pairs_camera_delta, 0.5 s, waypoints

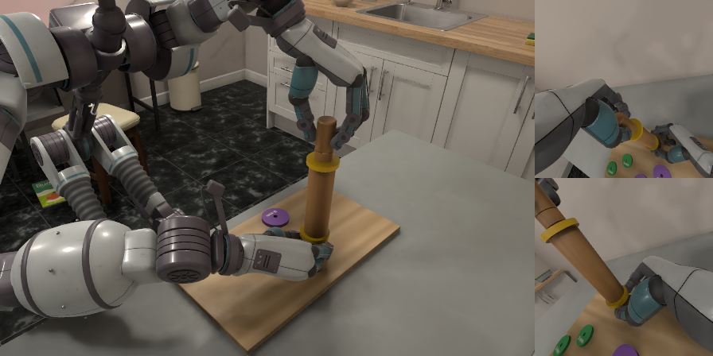R 82 121 782, 48 -1 88, 84 30 -45, 11, tips 24 36 153, 25 79 155, 9 56 79. L 89 -71 663, -1 83 56, -98 -11 14, 19, tips 21 -38 153, 34 -78 155, 9 -77 154. Camera 1411, 2 -84 -55

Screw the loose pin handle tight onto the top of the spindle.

R: position x=+0 y=-1 z=+0 rotation rx=+0.1 ry=-0.1 rz=+0.0 grip=-11 thumb thumb_x=+6 thumb_y=+30 thumb_z=-11 index index_x=+4 index_y=-31 index_z=-12 middle middle_x=+0 middle_y=+0 middle_z=+0 | L: position x=+1 y=+2 z=+4 rotation rx=-1.3 ry=+47.5 rz=+32.5 grip=-15 thumb thumb_x=+3 thumb_y=-30 thumb_z=-11 index index_x=-3 index_y=+18 index_z=-6 middle middle_x=+0 middle_y=+12 middle_z=-5
